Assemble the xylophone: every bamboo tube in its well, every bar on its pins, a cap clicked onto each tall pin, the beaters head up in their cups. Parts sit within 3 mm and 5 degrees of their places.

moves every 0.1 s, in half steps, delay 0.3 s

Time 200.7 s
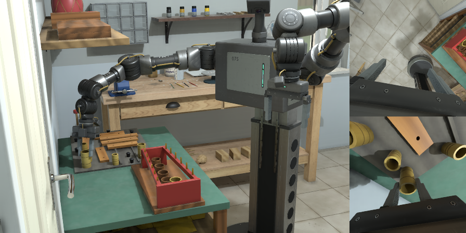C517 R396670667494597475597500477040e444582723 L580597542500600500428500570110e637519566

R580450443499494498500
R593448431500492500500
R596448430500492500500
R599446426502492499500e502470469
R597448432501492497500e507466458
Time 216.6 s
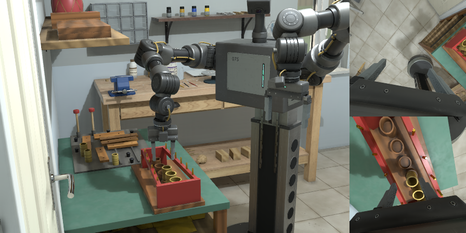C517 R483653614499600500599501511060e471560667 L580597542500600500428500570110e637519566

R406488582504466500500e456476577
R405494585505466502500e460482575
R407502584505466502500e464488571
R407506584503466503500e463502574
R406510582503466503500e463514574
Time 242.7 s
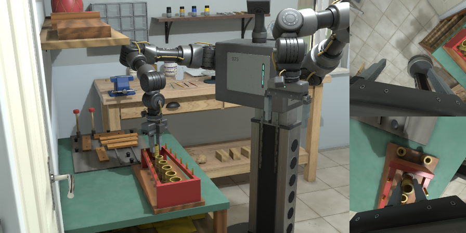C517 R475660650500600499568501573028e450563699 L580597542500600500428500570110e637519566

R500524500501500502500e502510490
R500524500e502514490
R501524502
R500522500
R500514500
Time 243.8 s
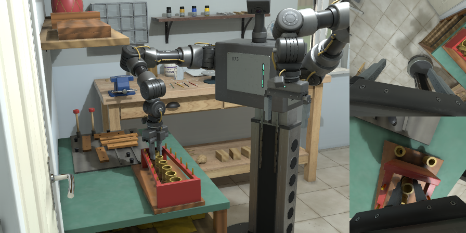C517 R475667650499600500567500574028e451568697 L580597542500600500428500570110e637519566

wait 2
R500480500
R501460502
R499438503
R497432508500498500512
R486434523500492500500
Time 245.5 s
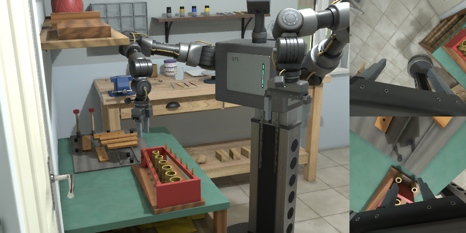C517 R459651677500600500539500592051e445557731 L580597542500600500428500570110e637519566

R433530610500460500500
R434530612501460502500
R433530610501460502500
R435528609501460502500
R437528608500462500500
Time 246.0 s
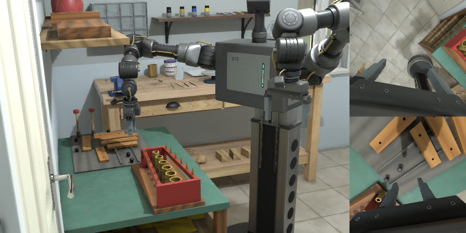C517 R444657703501600500508500600051e448563759 L580597542500600500428500570110e637519566

R440530601500464500500
R447534587500468500500e521530545
R460534564501476502500e513524525
R474532541501486502500e506516515
R486526519501492502500e499510503
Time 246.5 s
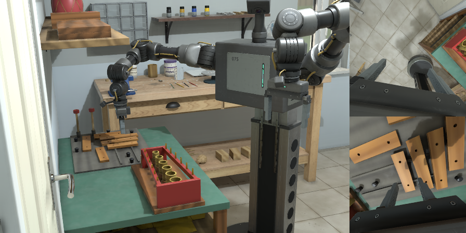C517 R429664729501600499477501597051e455571778 L580597542500600500428500570110e637519566

R496522506e497510497
hold
R500506500
hold
hold
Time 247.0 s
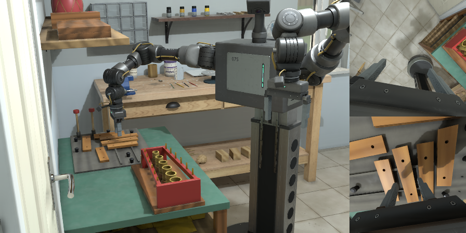C517 R423671738501600500465500594051e457575781 L580597542500600500428500570110e637519566

hold
R501502497500502500500
R502506495501502502500
R500522496
R501538497
R501546502
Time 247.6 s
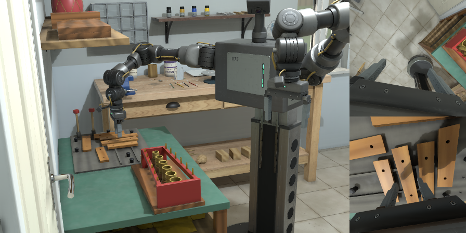C517 R423672738500600500465500594051e457576781 L580597542500600500428500570110e637519566

R500540500
R500524500
hold
hold
R500500500500500500483
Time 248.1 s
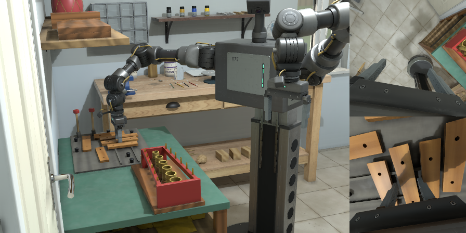C517 R423679738500600500466500594051e455577778 L580597542500600500428500570110e637519566

R500500500
hold
hold
hold
hold
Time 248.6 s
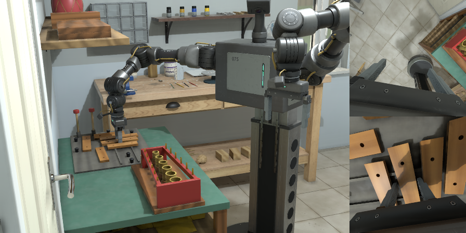C517 R423681738499600500466500594051e455578777 L580597542500600500428500570110e637519566

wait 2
R501486497
R503474492
R512460476
R523456456
R536454429
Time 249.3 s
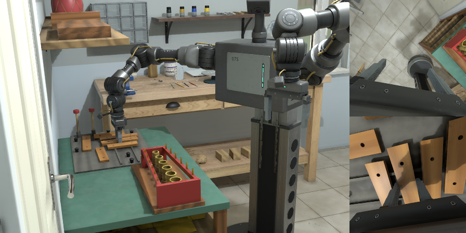C517 R423680737500600500466500594041e455578778 L580597542500600500428500570110e637519566

R545452410500502500500
R553452398
R555452393
R554454391
R556454390
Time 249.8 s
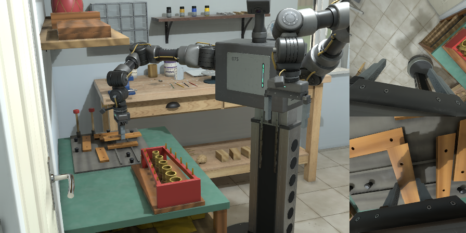C517 R430670723499600500466500594041e453575774 L580597542500600500428500570110e637519566

R555454393499502498500
R557456392e480460400
R555458393e485456391
R556458390e492448382
R556460390e500448381
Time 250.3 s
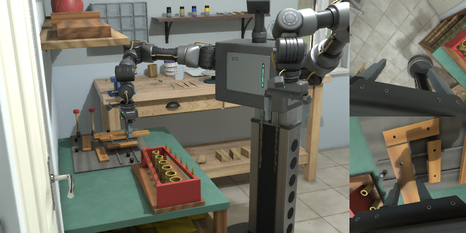C517 R443659698499600500467500595041e447570757 L580597542500600500428500570110e637519566

R556464390e507454382
R553470393500502500500e512468387
R554472391e518476386
R555478393e524480386
R555484393
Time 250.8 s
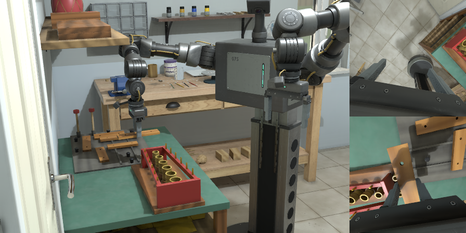C517 R454651675499600500468500595041e445559730 L580597542500600500428500570110e637519566

R557490392499500498500
R556494390
R557498392499502498500
R555502393
R555504393
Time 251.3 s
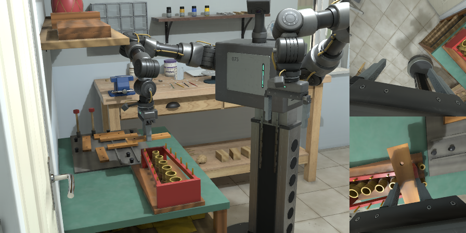C517 R468646647500600500469500595041e450555703 L580597542500600500428500570110e637519566

R553506393e567506396
R550506401
R544508413498502501500
R532510437
R519510462
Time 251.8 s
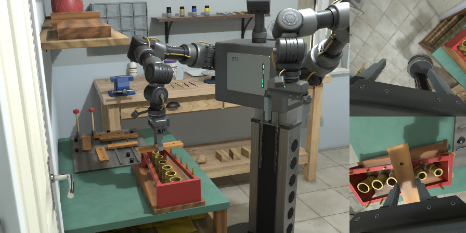C517 R481647621501600501469500595041e463557678 L580597542500600500428500570110e637519566

R508508484
R502508495
R500506500
R500506500
hold
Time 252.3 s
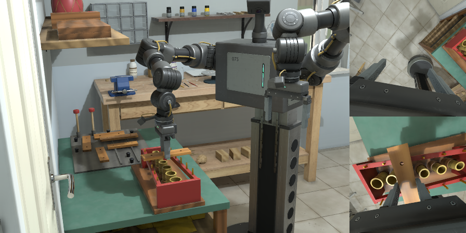C517 R486649610500600500470500595041e473559666 L580597542500600500428500570110e637519566

hold
hold
R498502501
R500508500
R500514500
R500520500
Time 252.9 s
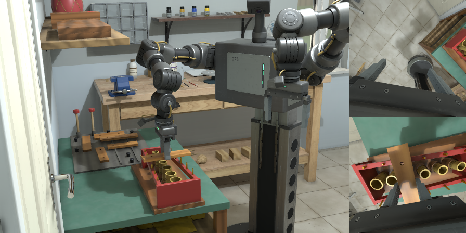C517 R486650610500600500470500595041e473560666 L580597542500600500428500570110e637519566

R500522500
R501524502
R501522502
R501524502501500502500
R498522501
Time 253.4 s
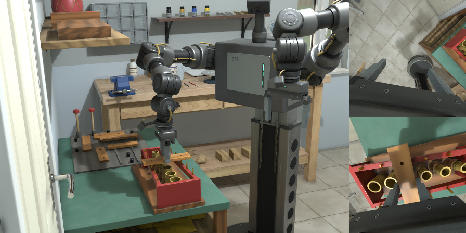C517 R486654609500600500470500595041e473562665 L580597542500600500428500570110e637519566

R500520500
R500512500
hold
hold
R500504500500500500510
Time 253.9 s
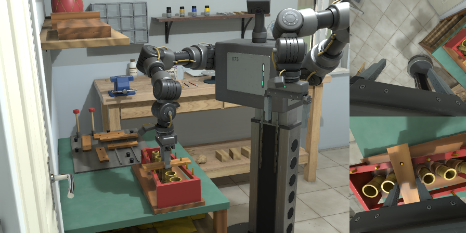C517 R486659610500600500470500595042e473566664 L580597542500600500428500570110e637519566

R500504500500500500505
hold
hold
hold
hold
hold
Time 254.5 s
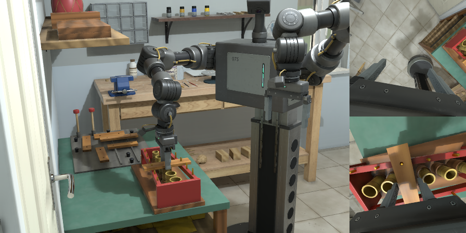C517 R486660610500600500470500595052e473566664 L580597542500600500428500570110e637519566

hold
hold
R500486500
R499470503
R493462509500504500500
R484464520500510500514
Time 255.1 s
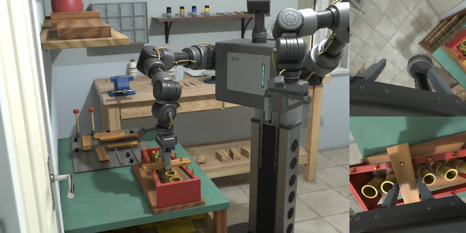C517 R486660609500600500470500595046e473566664 L580597542500600500428500570110e637519566

R468470537500518500500
R452474552499526498500
R434480571500536500500e447472570
R428486582500540500500e446468579
R424490588500544500500e446474585
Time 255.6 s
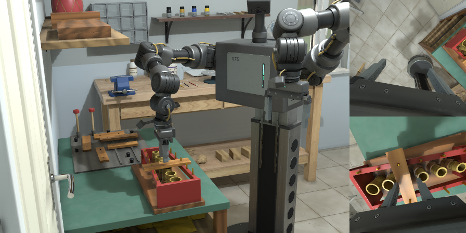C517 R485653612500600500474500597046e470562668 L580597542500600500428500570110e637519566

R426494587499544498500
R423500586500544500500
R423504586502542499500
R423510586502542499500
R423514586500544500500
